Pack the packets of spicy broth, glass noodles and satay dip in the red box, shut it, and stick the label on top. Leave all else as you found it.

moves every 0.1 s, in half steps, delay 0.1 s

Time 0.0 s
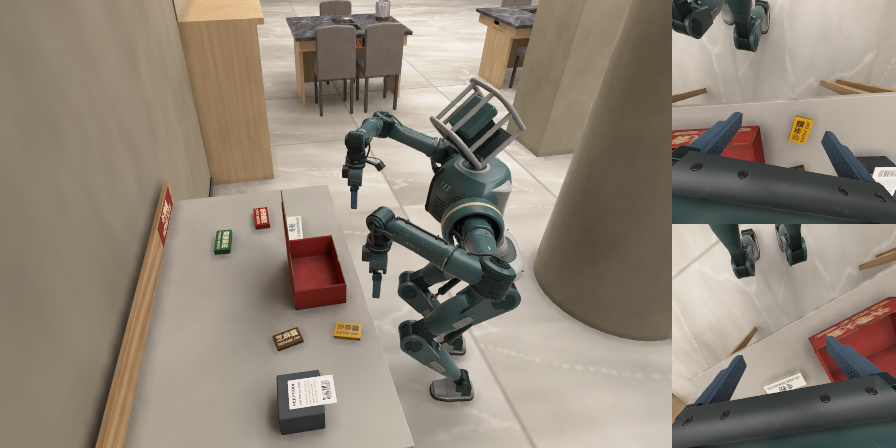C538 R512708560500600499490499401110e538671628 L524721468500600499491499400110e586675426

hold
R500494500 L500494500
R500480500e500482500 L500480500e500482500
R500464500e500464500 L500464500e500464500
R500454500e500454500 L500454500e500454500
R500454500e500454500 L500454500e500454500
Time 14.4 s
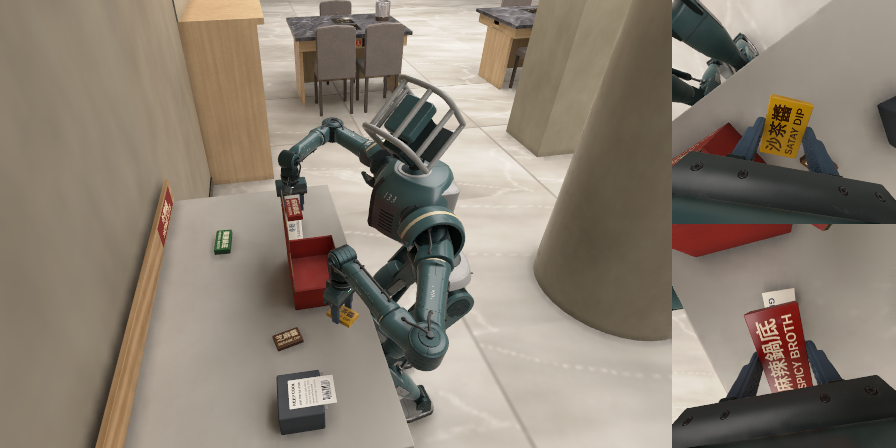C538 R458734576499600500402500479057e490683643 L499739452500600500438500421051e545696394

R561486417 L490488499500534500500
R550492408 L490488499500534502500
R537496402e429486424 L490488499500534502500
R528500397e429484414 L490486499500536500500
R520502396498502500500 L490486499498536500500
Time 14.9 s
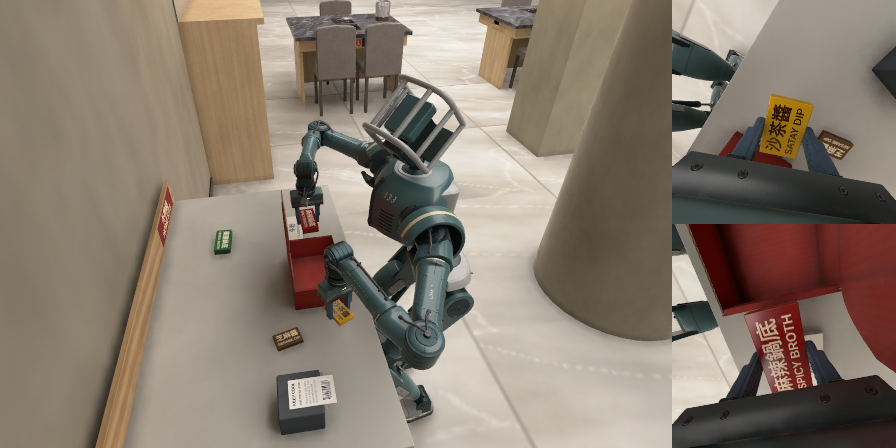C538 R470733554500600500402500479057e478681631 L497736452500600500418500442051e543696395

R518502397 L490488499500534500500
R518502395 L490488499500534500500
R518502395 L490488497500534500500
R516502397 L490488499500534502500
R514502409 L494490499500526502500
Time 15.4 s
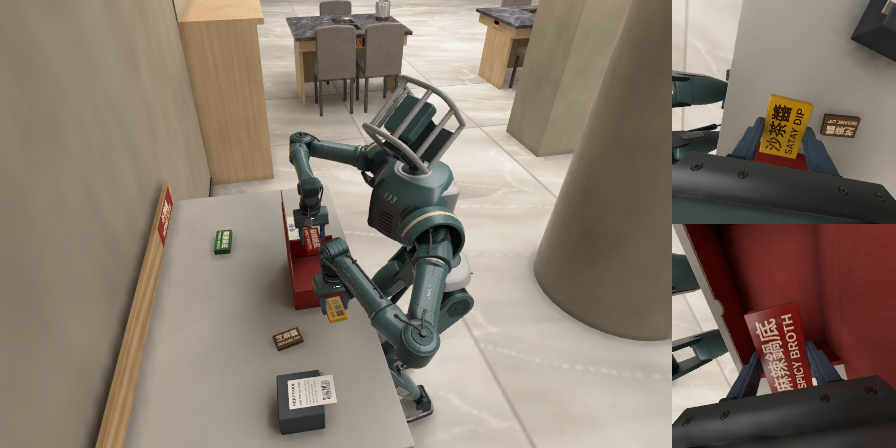C538 R475733526500600500402500480057e463680603 L494733452500600500404500472051e540696395

R512502423
R509500449500500502500 L500498500
R505500478 L500500500500500500500
R501500496
hold
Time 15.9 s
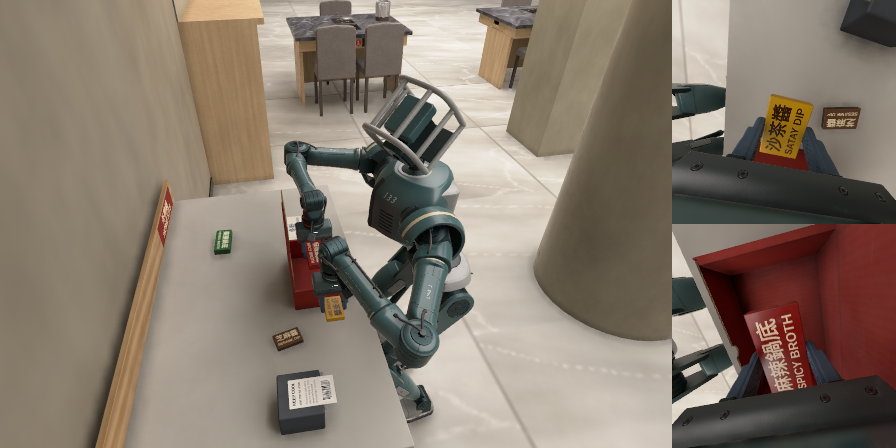C538 R477734512500600500402500480057e460680585 L493732452499600500402499480051e540695395

L500500500
R500512502
R500538502e500510498
R500560502e498526502
R500568500500500498500e498536498
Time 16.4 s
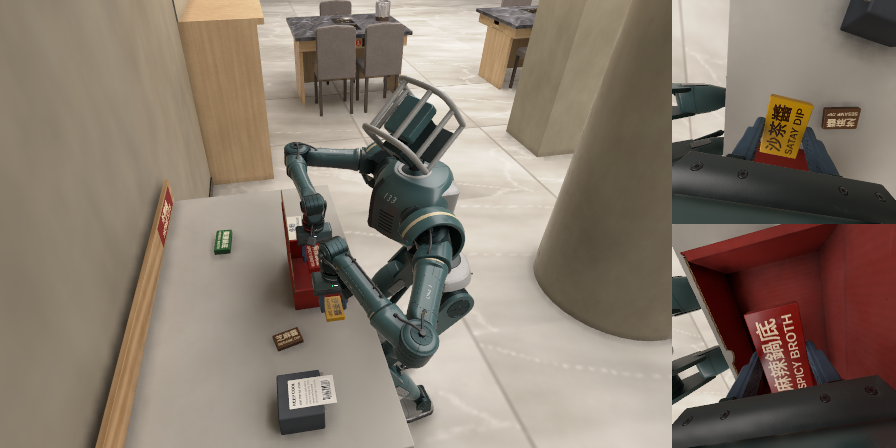C538 R477741512500600500402500480057e460683585 L493732452499600500402499480051e540695396

R502568500
R502564500
R500550500
R500540500
R500526500
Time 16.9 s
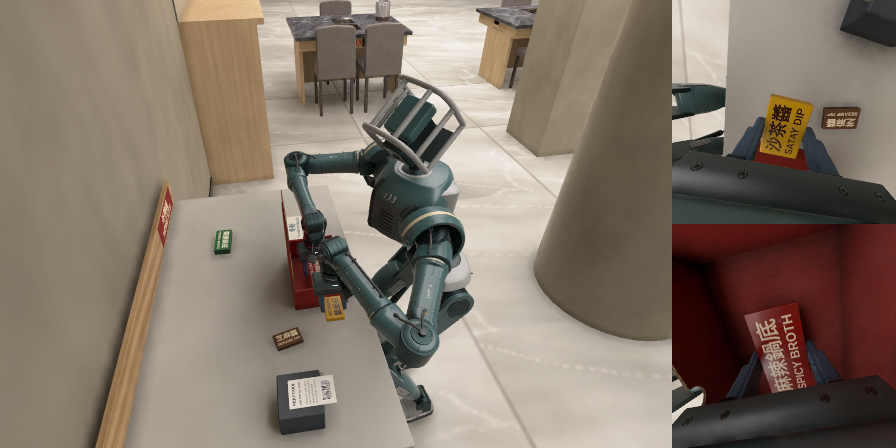C538 R477757512501600500402501480057e460692584 L493732452499600500402499480051e540695396

hold
hold
hold
R500502500500500500521
hold
hold
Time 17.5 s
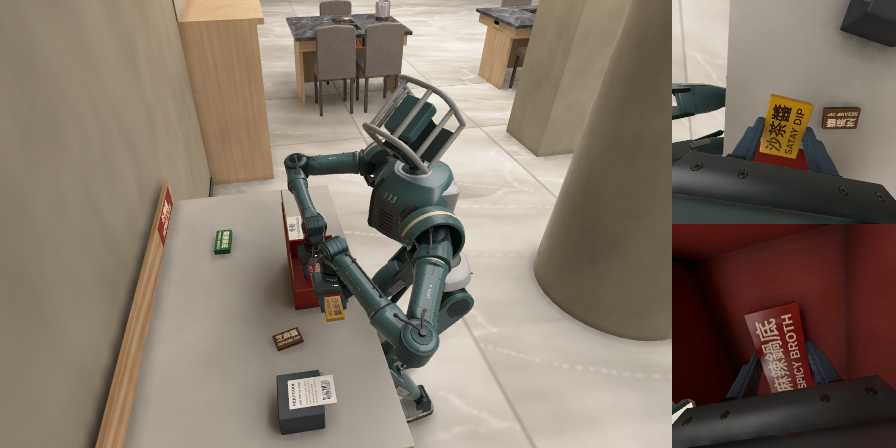C538 R477758512500600500402500480065e460692584 L493732452499600500402499480051e540695396

hold
hold
hold
R500484500
R500458500
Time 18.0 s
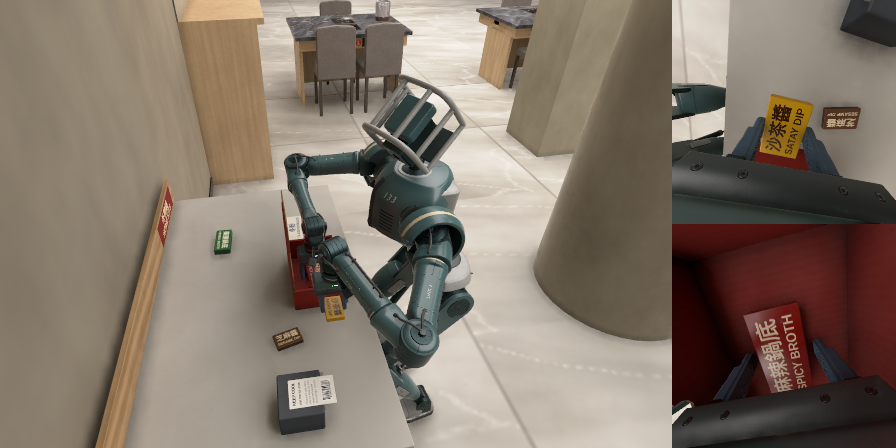C538 R477757512500600500402500480078e460692584 L493732452499600500402499480051e540695396

R500430500 L496500516
R500410500 L490500545
R496408518500502500500 L482502574e417502535
R492424547 L476502594500502498500e401490546
R488450575 L472502605e393476559
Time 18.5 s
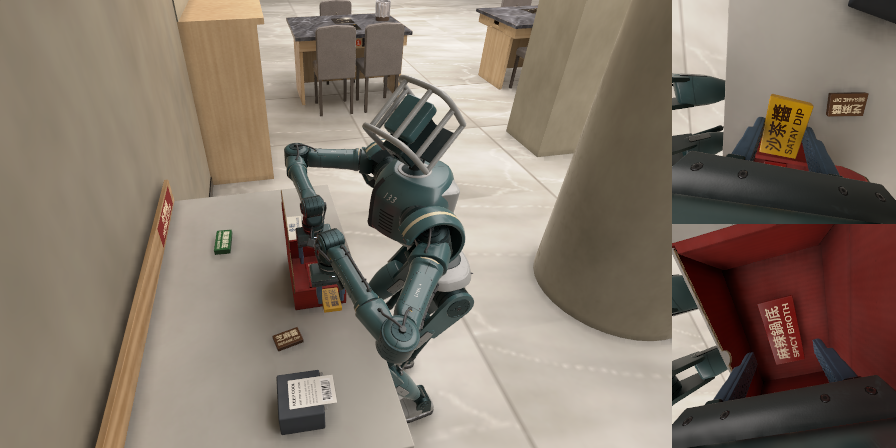C538 R476736517500600500402500481078e460681590 L490732465500600500402500480051e524695402

R486476593500502500500 L474502609e396480571
R485494601 L474504607e405496580
R484498605500502498500 L474502607e415486582
R484500603500502498500 L474504606e424474587
R483498601500504500500 L474502606e434480590
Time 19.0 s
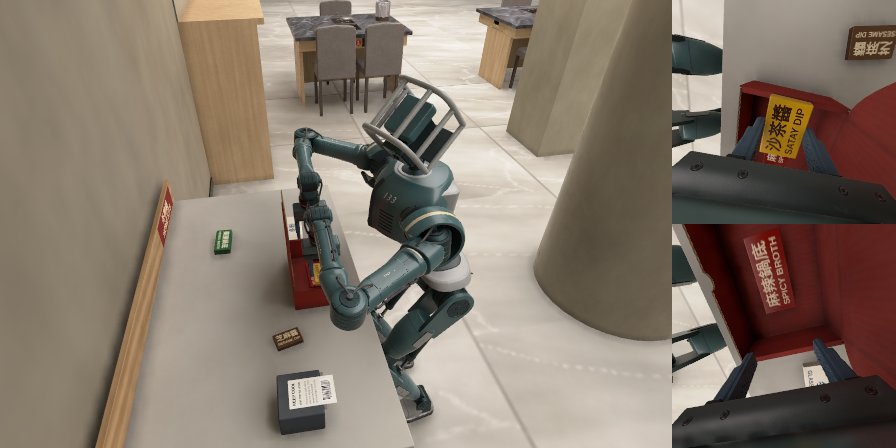C538 R473733541500600499402500482078e466680612 L483733492500600500402500481051e503692418

R481498600 L475502596e446492588
R477500600502502500500 L479502580
R465508596502502498500 L487504555500500500500
R450514586 L493500525
R438524575500502500500
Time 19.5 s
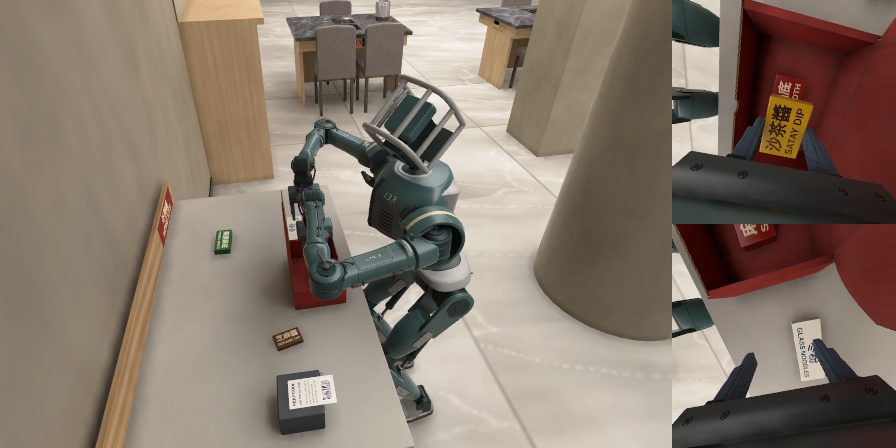C538 R464734569501600500401500485078e487683640 L477734512501600500402500481051e490689440

R433534564
R445544547502502502500
R471554524
R489544507
R498522500
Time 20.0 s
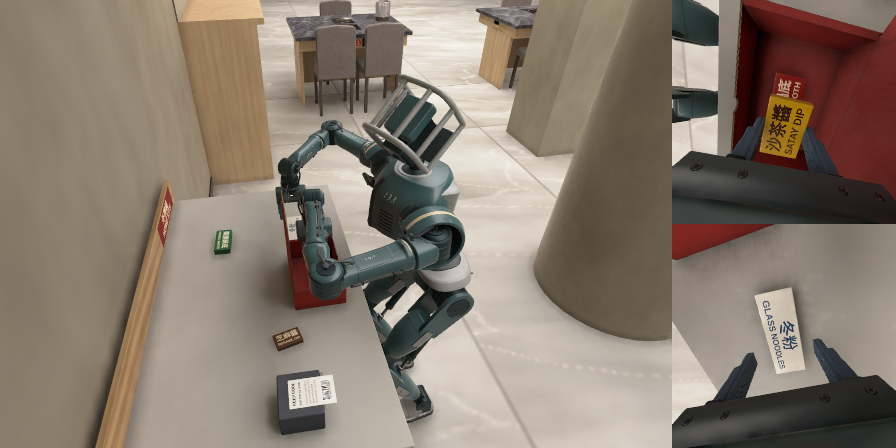C538 R453745579500600500401500486078e491686644 L477734512500600500402500481051e490689440

hold
hold
hold
R502518498500502500500 L498526500
R504536497500504498500 L496556499
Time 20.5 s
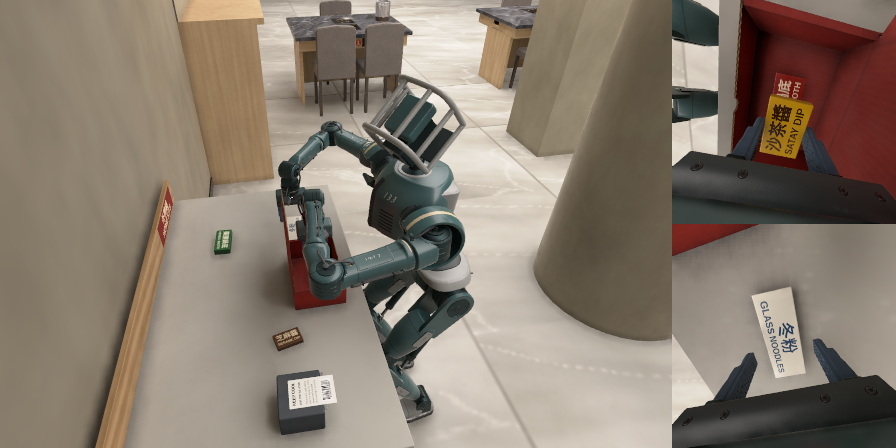C538 R452746579499600500401499486078e491687644 L477734512500600500402500481051e490689440

R504542497500504498500e495508495 L496570499502498500500
R503538496e496504497 L498566500
R502536498e496504497 L500554500
R500532500 L500538500
R500518500 L500520500
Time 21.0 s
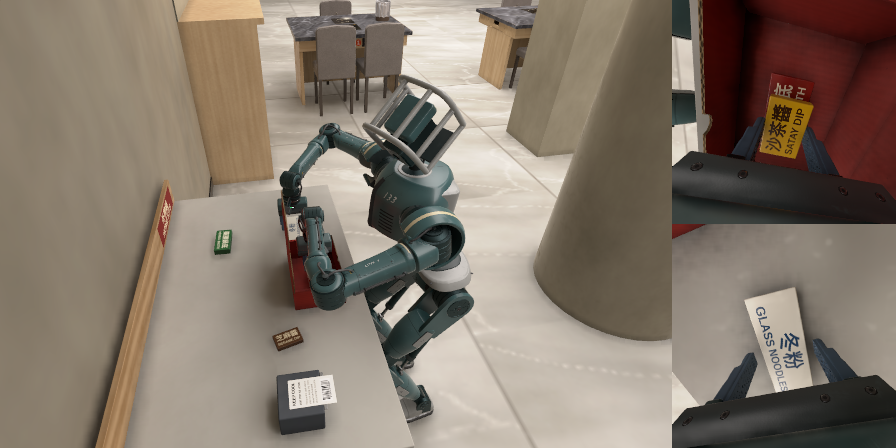C538 R453757579500600500401500488078e489689643 L476751512500600501402500480051e491698439

hold
R500500500
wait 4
L502498500
hold
hold
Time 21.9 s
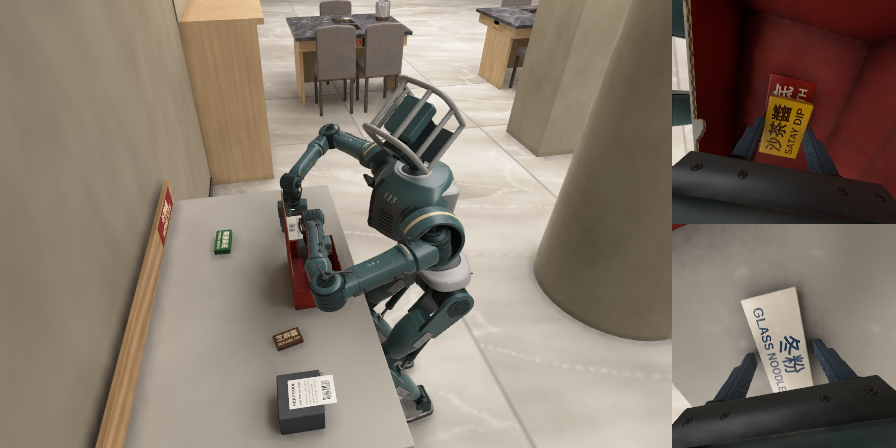C538 R453758579500600500401500488078e489690642 L477752512500600501402500480051e491699439

hold
R500500500500502500475 L500500500500500500527
hold
hold
hold
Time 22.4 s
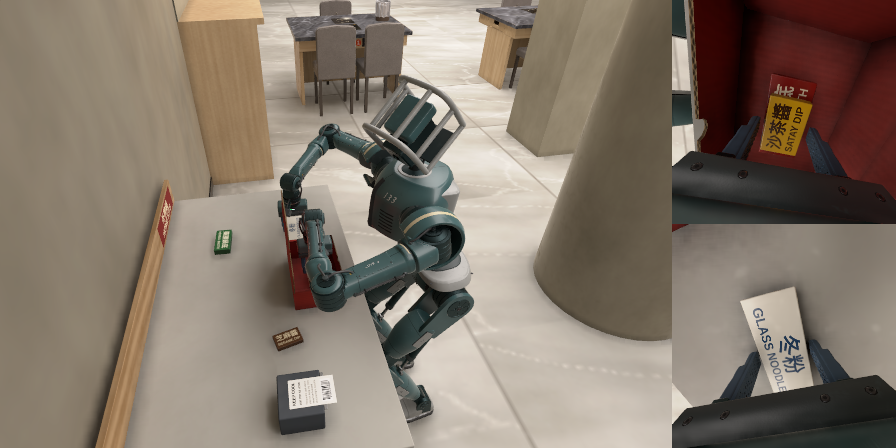C538 R453758579500600500401500489063e489690642 L477752512500600501402500480068e491699439

hold
hold
R500486500 L500486500
R500460500 L500458500
R505436495 L501430496
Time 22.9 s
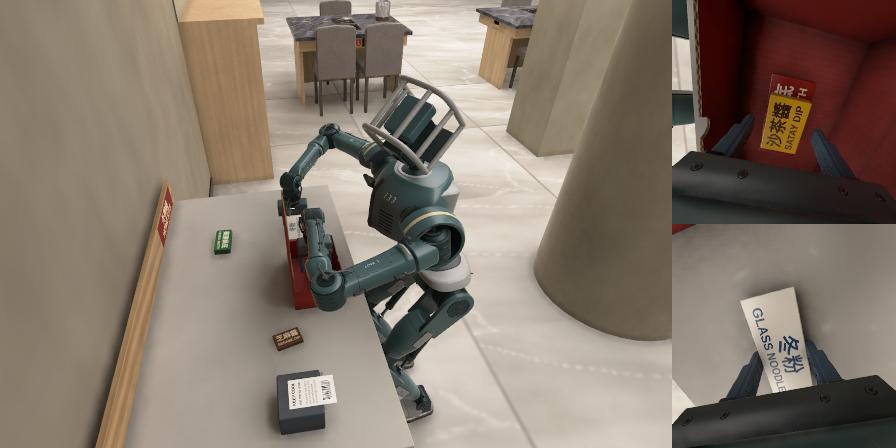C538 R453755579500600500401500489057e490689643 L477748512500600501402500480078e491698439

R516422486500498500500 L504410488502500500500
R530422470 L512414471508500503500
R546432456500498500500 L523428447514500504500e536470426
R554444439500496500500 L530442427520500503500
R552456426 L533452420522500503500
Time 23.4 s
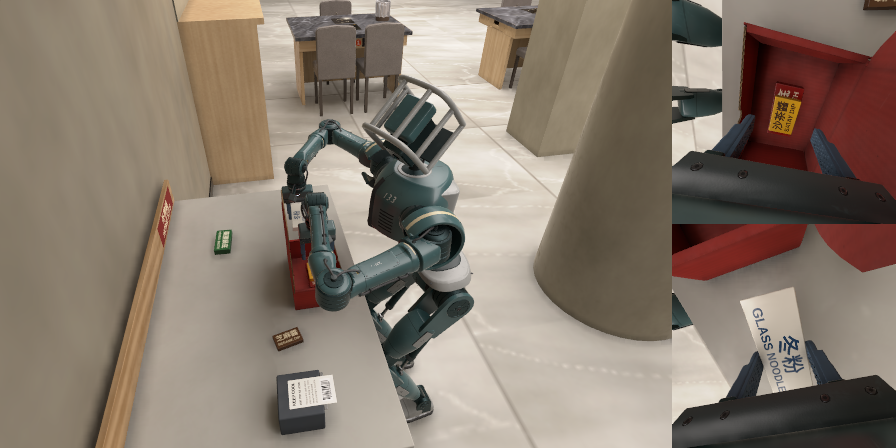C538 R461738571500600500401500487057e488685642 L480729504498600508402500480078e494690431

R541472415500496498500 L531458417524500503500
R530486407500496498500e433482427 L527456417524500503500
R523496402500496500500 L517452417524500503500
R519502400 L503446418524500505500
R515504401498498500500 L488442422524500505500
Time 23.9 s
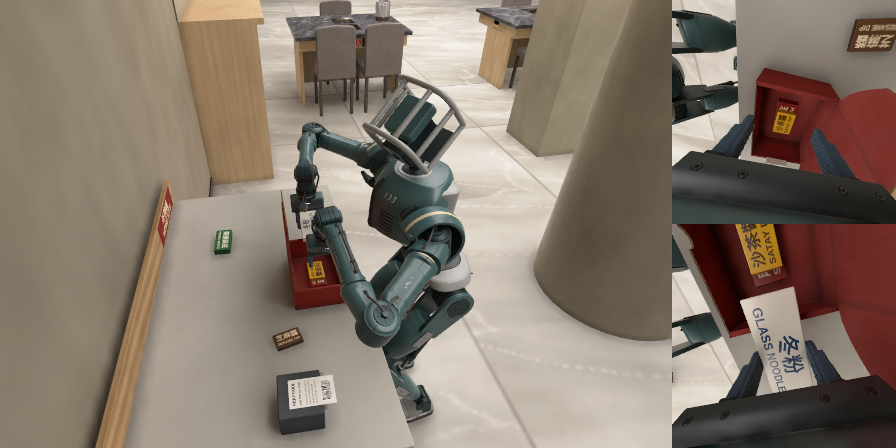C538 R471733544500600500401500484057e469680619 L487715480493594532402499480078e525690401

R515504401498496500500 L475442426524500503500
R517504401 L470446436522500503500
R517504401500496502500e471492395 L471454444518500502500
R514502411 L481470463510500501500
R512500427498498500500
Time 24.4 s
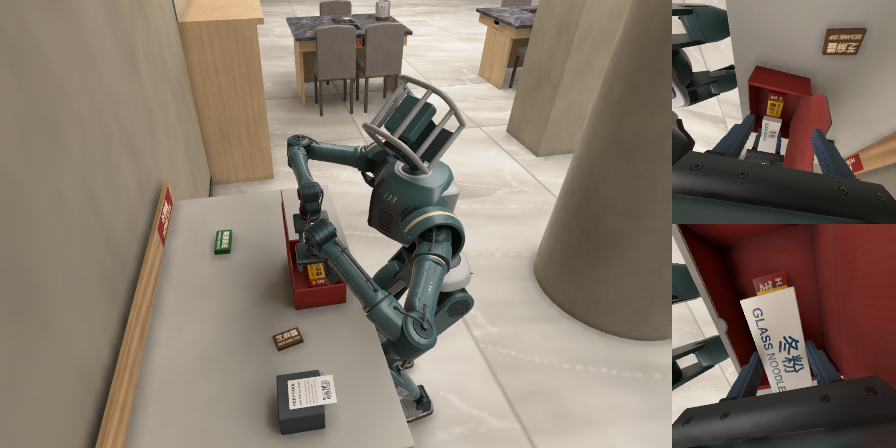C538 R475734521500600500402500481057e461680597 L481702464490587548402500480078e537689396

R508502453498498500500
R505502478 L500500502
hold
hold
hold
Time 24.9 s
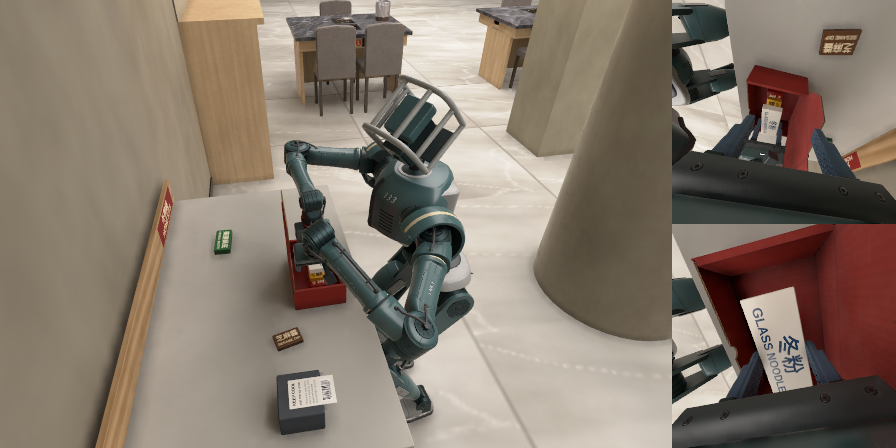C538 R477734512500600499402500480057e460679585 L481701463490587548402500480078e537689396

R502522502
R504544503502500500500
R502554500
R500552500
R502544500
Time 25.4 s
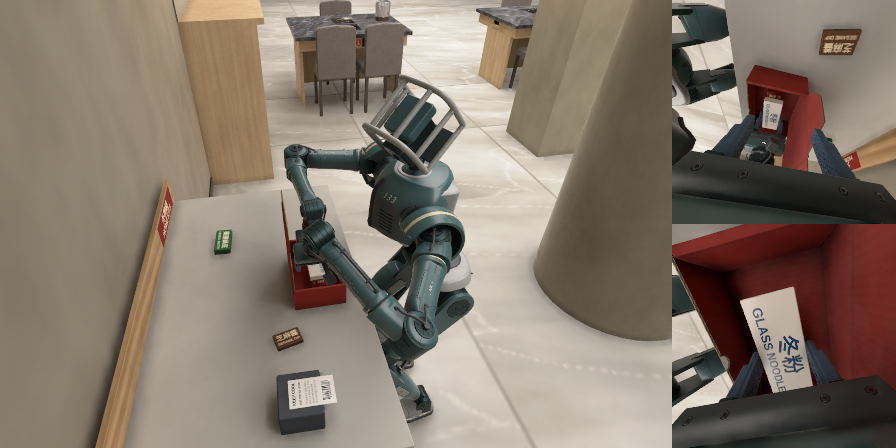C538 R477743512500600500402500480057e460683585 L480701463490587548402500480078e537689396

R502532500
R500516500
hold
hold
hold
R500500500500500500521
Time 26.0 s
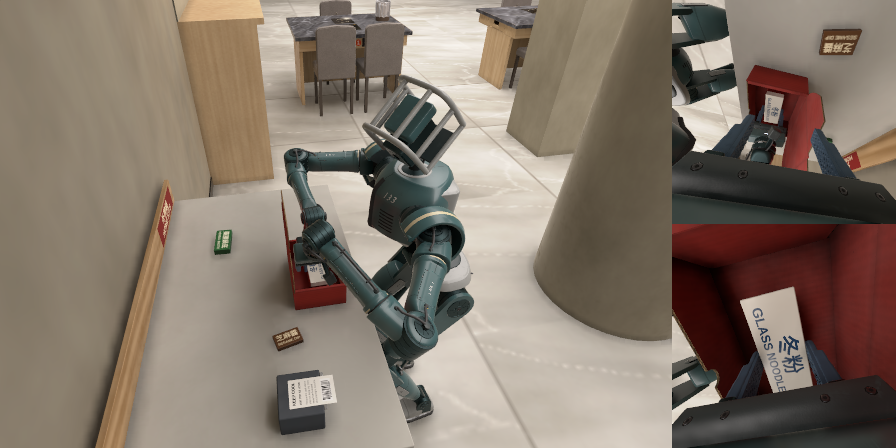C538 R477749512500600500402500480057e460687585 L481701463490587548402500480078e537689396

hold
hold
hold
hold
hold
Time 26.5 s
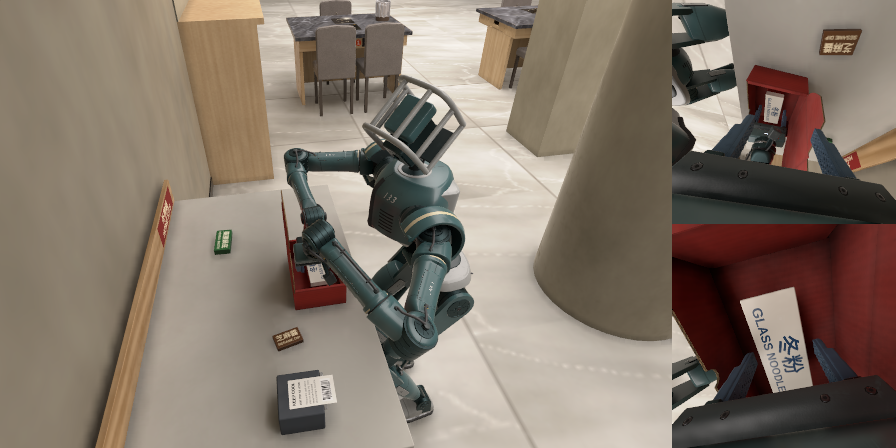C538 R477749512500600500402500480078e460687585 L481701463490587548402500480078e537689396

R500486500
R500460500
R499434506
R499418520496500499500
R500422542492500497500
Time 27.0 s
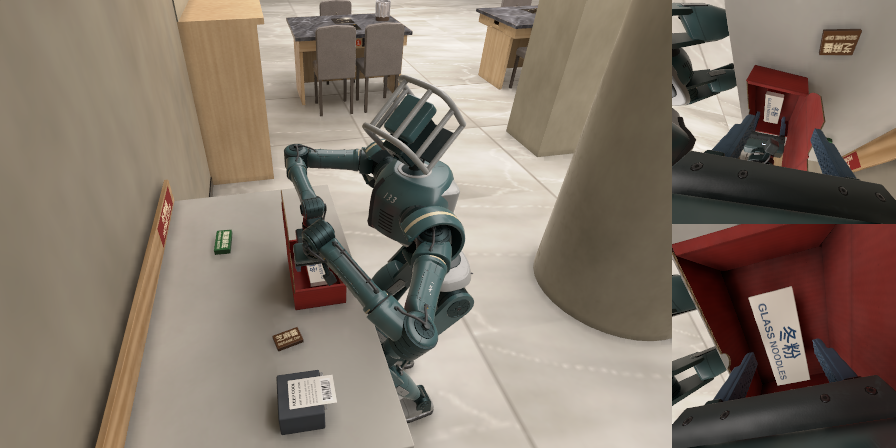C538 R477736514500600499402500480078e460681588 L481701463490587548402500480078e537689396

R501438567488500496500
R501454581486500496500
R501458587484500496500
R497458584484500496500e549496615
R493456584484500496500e562494615
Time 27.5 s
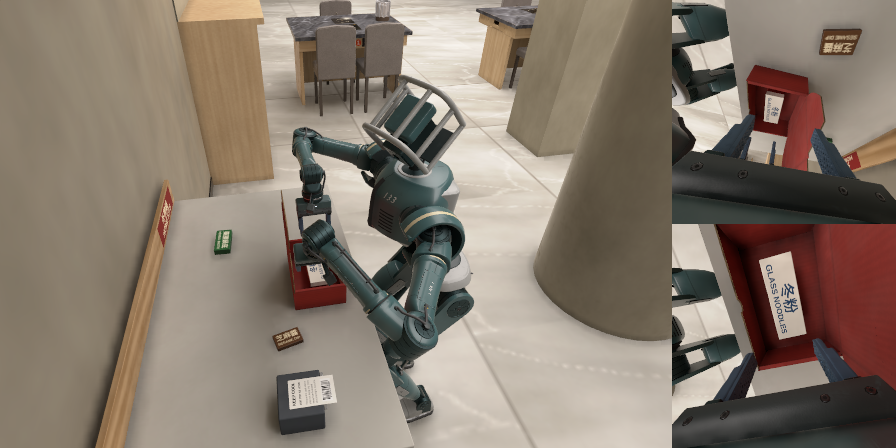C538 R477723533502599487402500480078e465679610 L480701463490587548402500480078e537689396

R483452581484500496500
R470448577484500496500
R457446567486500496500
R448444558486500496500
R447448548486500496500
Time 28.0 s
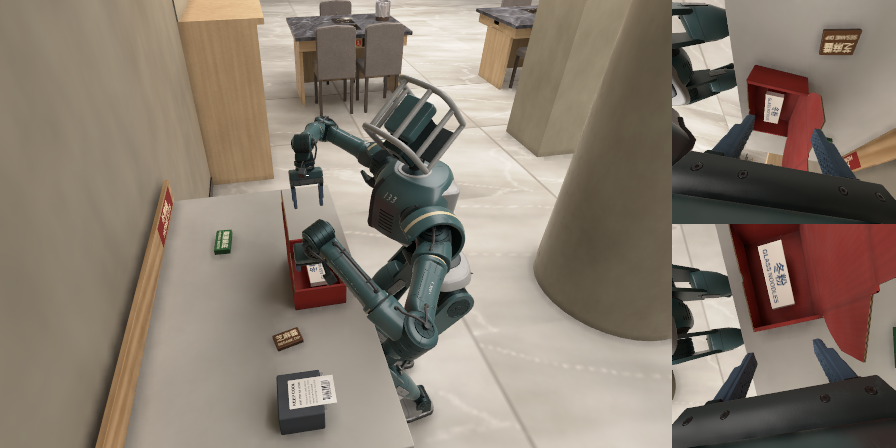C538 R470710553505596473402500480078e482679636 L481701463490587548402500480078e537689396

R457458539490500499500
R471472524494500499500
R487488510
hold
hold
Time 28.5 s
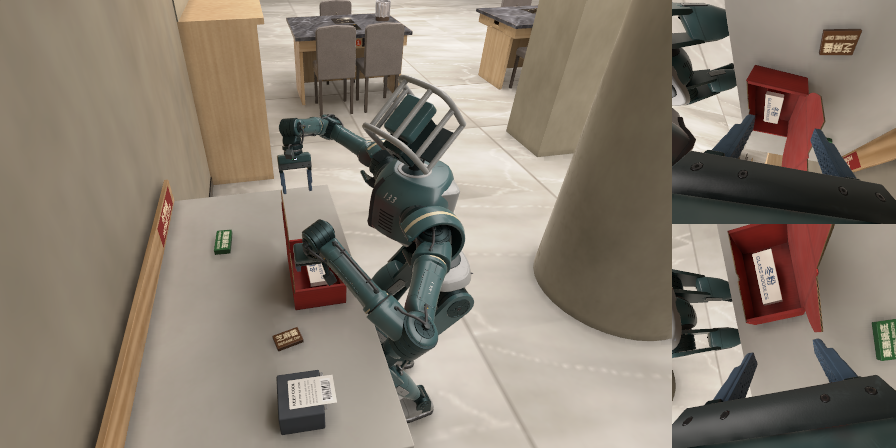C538 R462702560507594467402500480078e487679641 L481701463490587548402500480078e537689396

hold
hold
hold
R500502498
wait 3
B496500500
B486500500
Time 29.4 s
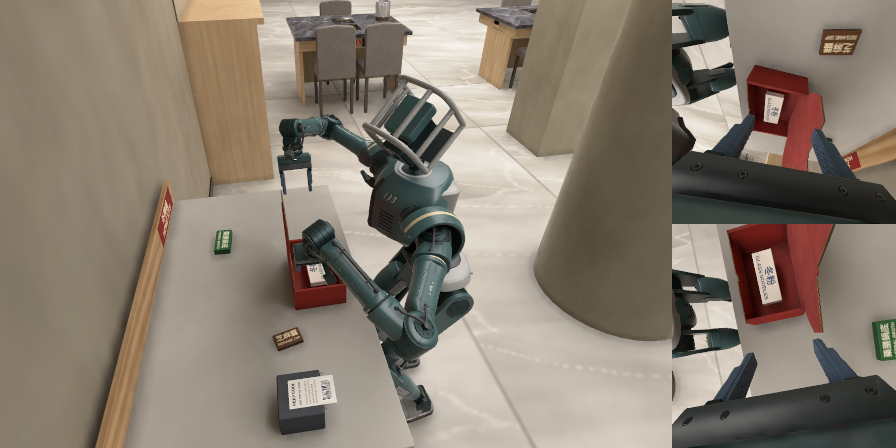C538 R462702560507594467402500480078e487679640 L481701463490587548402500480078e537689396

B471500499
B458499499
B447499498
B441499498
B440500498
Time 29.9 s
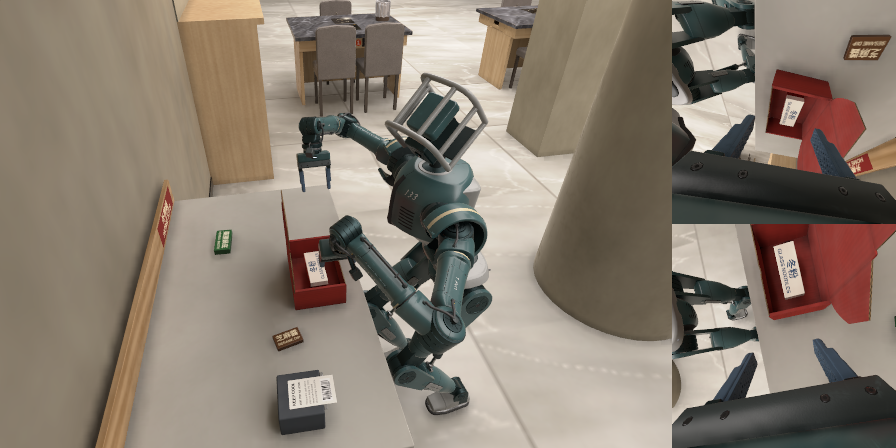C538 R481702565507594467402500480078e504679644 L499702468490587548402500480078e553689399

B444500499
B451500499
R498500500 B461499499
B475499499
hold
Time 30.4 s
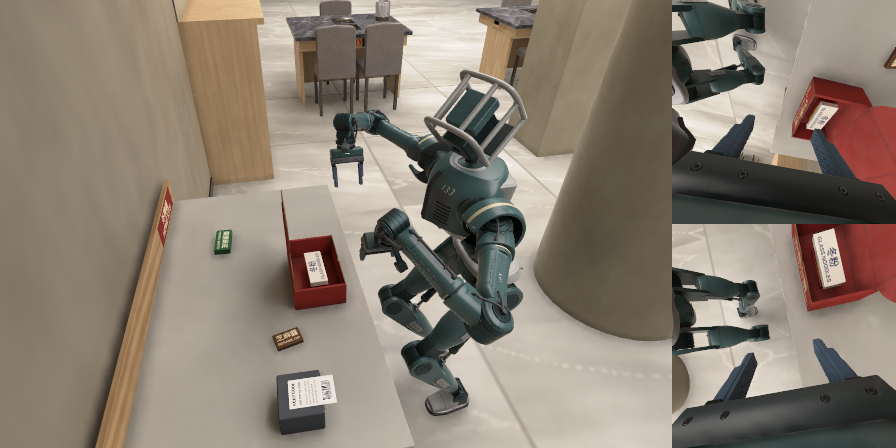C538 R508702571506594467402500481078e532679651 L526701474490587548402500481078e580689405

hold
hold
hold
hold
hold
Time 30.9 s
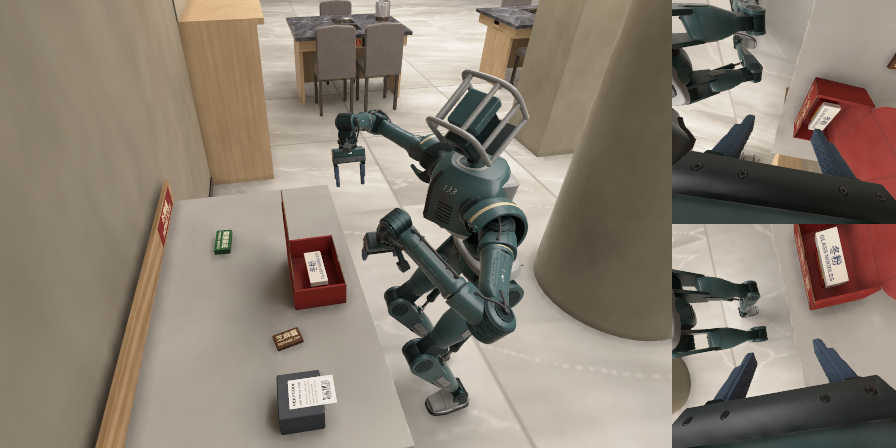C538 R508702571507594467402500481078e534679651 L526701474490587548402500481078e582689406

hold
R471500488500500500460 L472500496498500500460
R443498476500500500460 L440498494496500499460
R423500470500500500462 L418498491494500499460
R418498467 L414498491492500499465
R414498464 L412496491492498499500
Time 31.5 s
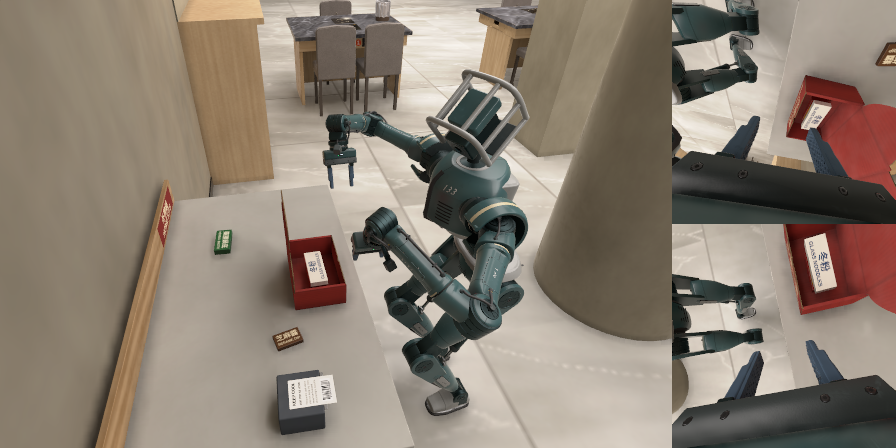C538 R496702566507594466402500480051e525679643 L513701473491588546402500481056e570688412

R412498464 L411498490492498499500
R412498464 L409498490492500501500
R414496466e462484435 L411498490492500501500e440476543
R414496466 L411496490494498499500e443470551
R414494466 L411496490494498499500
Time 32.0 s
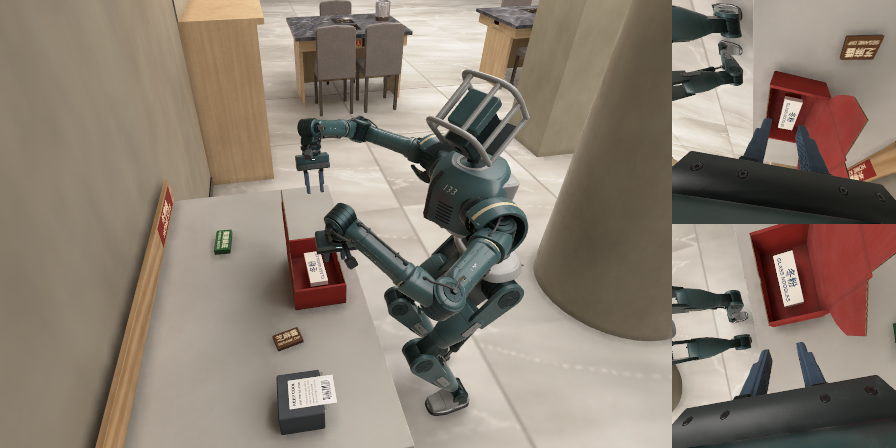C538 R473701556508594466402501480035e514676625 L490700470493591540402501481034e553684424

R414496464502500502500 L411498490492498501500
R414496466 L411498490492500501500
R421494469499500504500 L418496491494500501500
R435494475 L432496493494500501500
R462496485 L460498495
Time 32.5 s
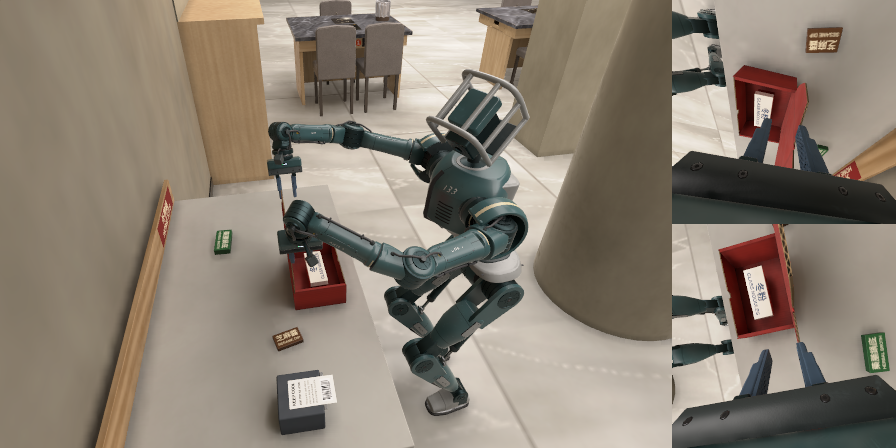C538 R453700548508594466402501480035e508672605 L469700468494593535402501480034e541677439

hold
hold
hold
hold
hold
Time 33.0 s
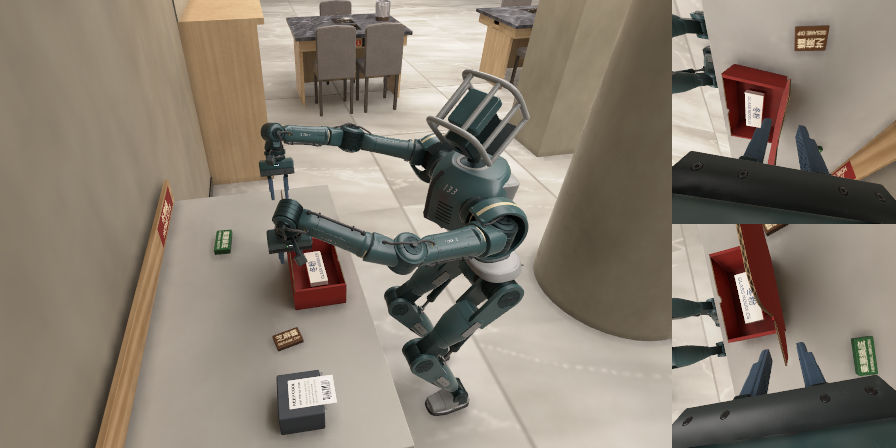C538 R448700546507594466402500480035e508671598 L464700467493594534402500480034e538674445

R498500500 L498500498
R496498499
hold
R500500500
hold
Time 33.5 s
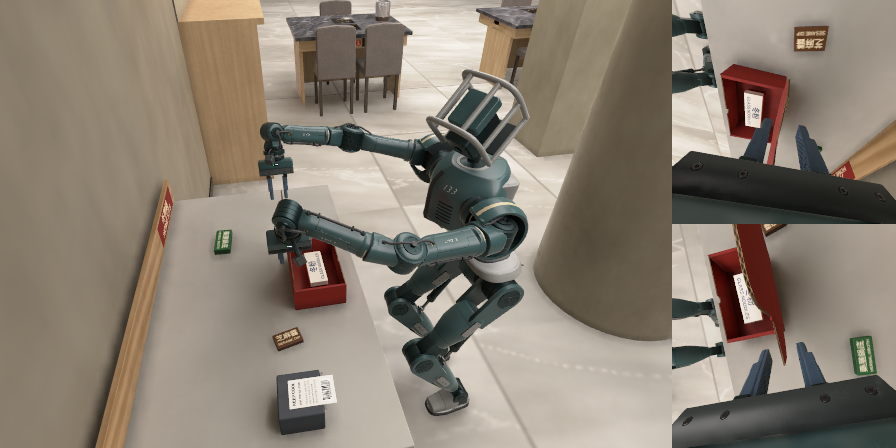C538 R448699546507594466402500480035e508670597 L464700467493594534402500480034e538674446

hold
R503516494 L499516506
R507532491500500498500 L498530512500498500500
R508540489 L498538514
R509538489502500498500 L500536512
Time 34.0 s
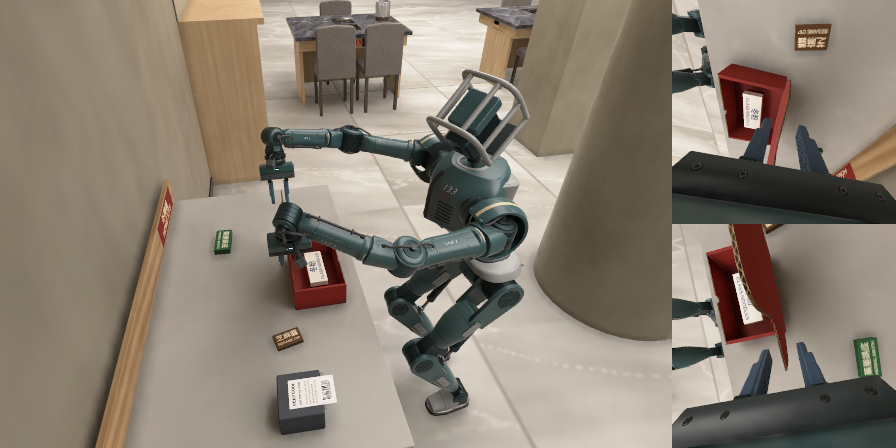C538 R449705545508594466402501480035e507674599 L464705469493594533402500479034e538677444

R510538487 L500536512
R508534489500500498500 L500534512
R505522495 L499520508
L500506502
hold
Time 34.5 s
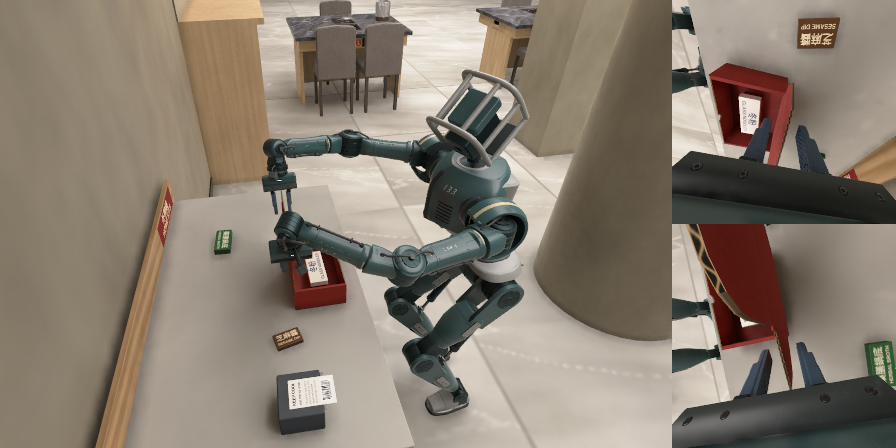C538 R450712543508594467402502480035e507677600 L464711471493594533402500479034e538682443

hold
R500500500500500500465 L500500500500500500465
hold
hold
hold
hold
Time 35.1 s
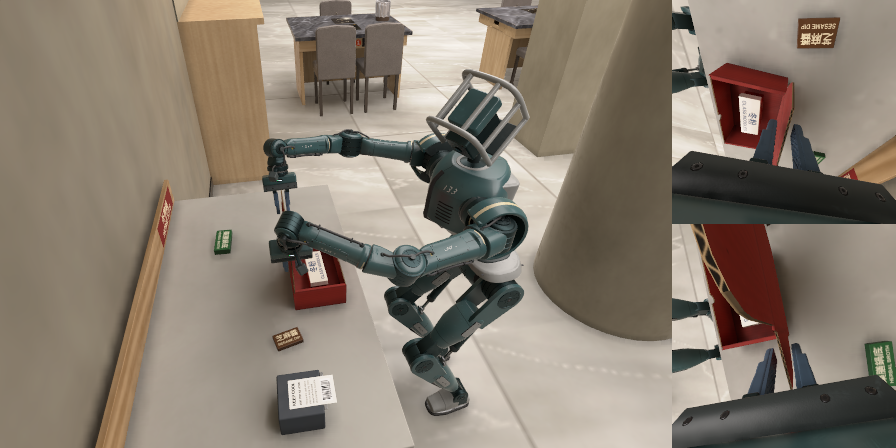C538 R450711543508594467402502480018e507677600 L464711471493594533402500479016e538682443

hold
R500500500500502500500 L500500500500496500500
R504500499500514500500 L504500503500484500500e508498483
R510500499500528500500 L508500503500472500500
R514500500500536502500 L511500506500464500500
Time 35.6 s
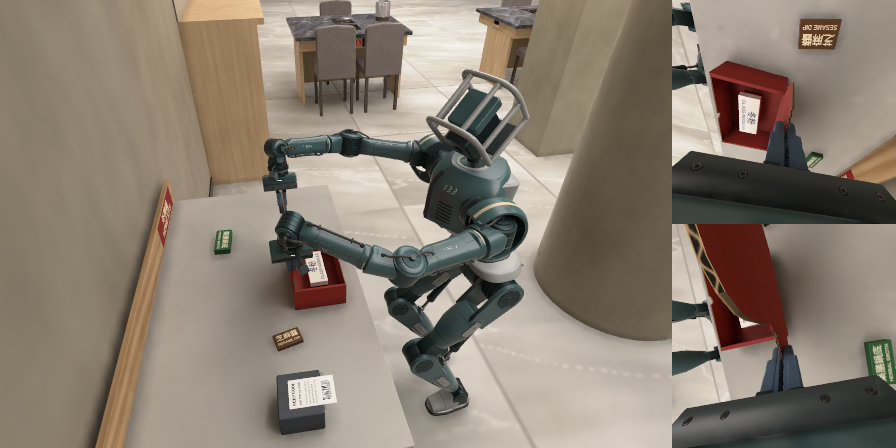C538 R450711543506594467401501485002e507677602 L464711471492594533403500474002e539682442

R514500498500538502500 L511500506500462500500
R512500498500538500500 L509500507502462500500
R511500495500538500500 L509500507502460498500
R511500495500538500500 L507500509502460498500
R511500493500538498500 L507500509502462500500
